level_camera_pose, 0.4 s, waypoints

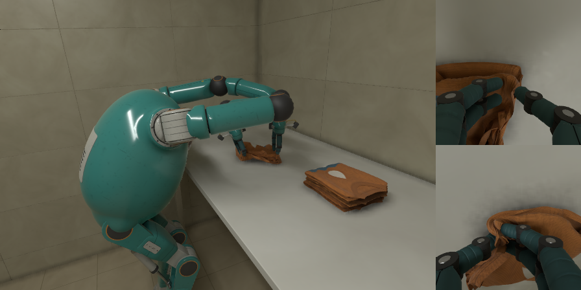R 95 447 1112, 29 94 20, -22 -14 97, 0, tips 0 -18 144, 12 -1 145, -12 -2 146. L 245 424 1065, -1 99 12, -8 12 -99, 15, tips 0 17 145, 12 -15 146, -12 -15 146. Base. Camera 490, -2 34 94, 100 5 0
R524612528529594520478486597000t500500500i500500500m500500500 L561606516499599512492512401015t500500500i500500500m500500500 B500500500

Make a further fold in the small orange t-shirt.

Rt500521490i500485491m500483490 L561604517500599512491512401016i500501500
